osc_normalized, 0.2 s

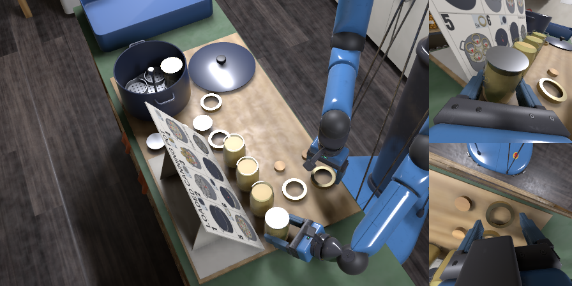R 362 75 56, 0 0 -100, -43 90 0, 81. L 575 151 50, 40 -86 -33, -91 -42 0, 67. Base. Camera 934 607 1288, -23 -52 -82, -87 49 -6

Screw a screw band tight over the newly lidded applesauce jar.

[0.000, 0.001, -0.109, 0.000, 0.000, 0.000, -0.83, 0.000, 0.000, 0.000, 0.000, 0.000, 0.000, -0.21, 0.000, 0.000, 0.000]
